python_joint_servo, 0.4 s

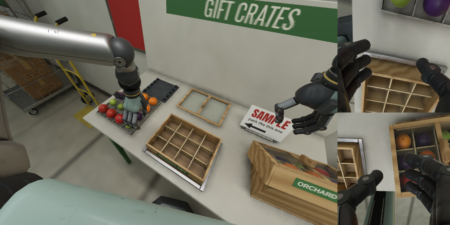R joints 150 51 -133 119 -81 34 -108, 438 -311 277, -1 0 -100, -26 -97 0, 30, tips 0 -24 144, 23 23 146, 0 23 146, -23 23 146. L joints 120 43 -121 119 -72 17 -32, 453 221 134, -5 0 -100, 97 -25 -5, 64, tips 0 42 145, 23 -40 146, 0 -40 147, -23 -40 146. Torso joints 736. Base. Camera 130 15 608, 63 13 -77, 20 -98 0
right.servo_j([2.622, 0.885, -2.327, 2.075, -1.411, 0.594, -1.889])
right.gripper.move(0.030)
right.move_thumb(0.000, -0.024, 0.144)
right.move_index(0.023, 0.023, 0.146)
right.move_middle(0.000, 0.023, 0.146)
right.move_ring(-0.023, 0.023, 0.146)
left.servo_j([2.099, 0.748, -2.115, 2.083, -1.252, 0.294, -0.555])
left.gripper.move(0.064)
left.move_thumb(0.000, 0.042, 0.145)
left.move_index(0.023, -0.040, 0.146)
left.move_middle(0.000, -0.040, 0.147)
left.move_ring(-0.023, -0.040, 0.146)
torso.move(0.736)
base.move(0.000, 0.000, 0.000)

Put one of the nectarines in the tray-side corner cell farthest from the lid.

right.servo_j([2.620, 0.886, -2.328, 2.076, -1.410, 0.592, -1.888])
right.move_thumb(0.000, -0.025, 0.144)
left.servo_j([2.097, 0.871, -2.159, 2.021, -1.273, 0.247, -0.439])
torso.move(0.737)
